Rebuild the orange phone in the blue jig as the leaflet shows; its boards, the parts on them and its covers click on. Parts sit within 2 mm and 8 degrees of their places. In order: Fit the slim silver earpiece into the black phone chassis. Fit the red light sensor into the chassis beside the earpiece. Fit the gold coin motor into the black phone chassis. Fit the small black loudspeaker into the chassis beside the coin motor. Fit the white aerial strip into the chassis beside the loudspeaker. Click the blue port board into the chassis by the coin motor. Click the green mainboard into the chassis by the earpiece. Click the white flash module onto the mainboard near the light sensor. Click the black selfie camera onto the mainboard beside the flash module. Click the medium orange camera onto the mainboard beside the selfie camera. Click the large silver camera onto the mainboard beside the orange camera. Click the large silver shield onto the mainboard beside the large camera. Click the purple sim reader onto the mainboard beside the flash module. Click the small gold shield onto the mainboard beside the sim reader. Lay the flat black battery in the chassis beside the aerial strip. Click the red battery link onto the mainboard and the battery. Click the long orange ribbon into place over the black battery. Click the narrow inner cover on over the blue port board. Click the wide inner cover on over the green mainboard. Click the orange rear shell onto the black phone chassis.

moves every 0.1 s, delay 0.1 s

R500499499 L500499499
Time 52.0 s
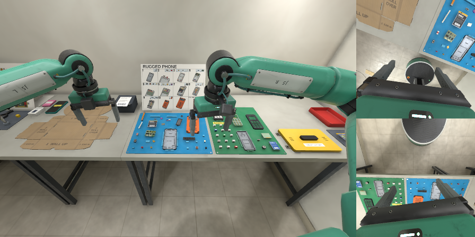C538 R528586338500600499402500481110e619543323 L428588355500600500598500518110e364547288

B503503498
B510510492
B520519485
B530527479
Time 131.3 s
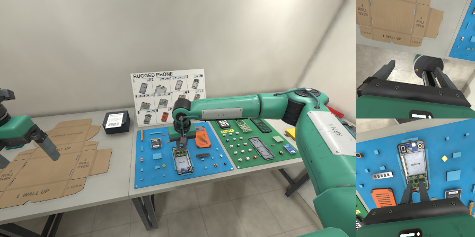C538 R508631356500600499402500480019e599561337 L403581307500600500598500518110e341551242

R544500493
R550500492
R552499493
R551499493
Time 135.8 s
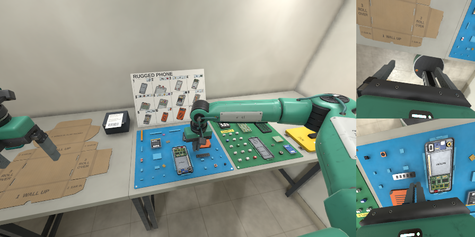C538 R520634357500600498402500480006e610562331 L403582307500600500598500518110e340551242

R473502506
R483504504
R492503501
R498502500
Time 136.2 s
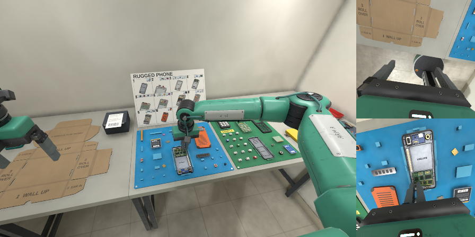C538 R509636360500600499402499480006e597564337 L403582307500600500598500518110e341551242

hold
hold
hold
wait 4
R501501499
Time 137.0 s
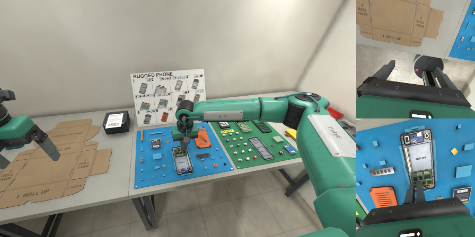C538 R509636360500600499402499480006e597564337 L403582307500600500598500518110e340551242

hold
R501501499
R500501499
hold
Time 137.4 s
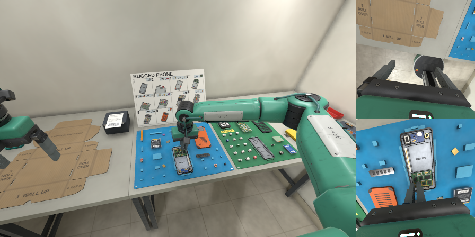C538 R509637360500600499402499480006e597564337 L403582307500600500598500518110e340551242

R501500499500500500510
R501500499500500500504
R501499499
R501498499
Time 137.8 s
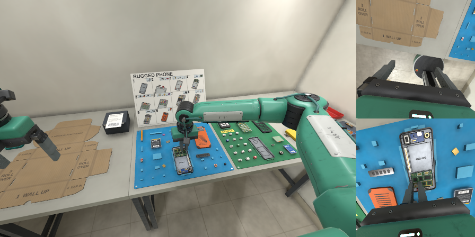C538 R509637360500600499402500480010e597564337 L403582307500600500598500518110e340551242

R501496500
R501496500
R501496499500500500507
hold
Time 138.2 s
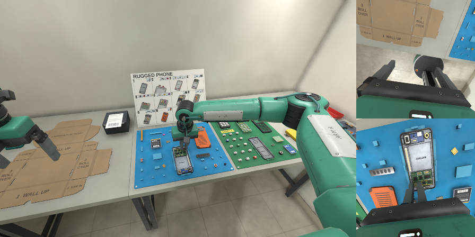C538 R509636360500600499402499480017e597564337 L403582307500600500598500518110e340551242

hold
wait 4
R500499499500500500483
hold
hold
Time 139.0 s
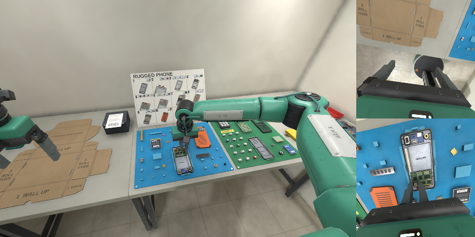C538 R509636360500600499402500480004e597564337 L403582307500600500598500518110e340551242

hold
R501500500
hold
R501502499
R501503499
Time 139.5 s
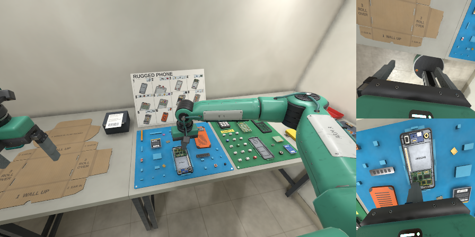C538 R509636360500600499402500480000e597564337 L403582307500600500598500518110e340551242

R501504499
R501505499
R501506499
R501506499500500500500
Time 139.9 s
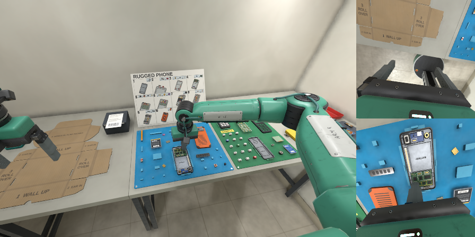C538 R509637361500600499402500480000e597565338 L403582307500600500598500518110e340551243

hold
hold
R501510499
R501512499
R501513499
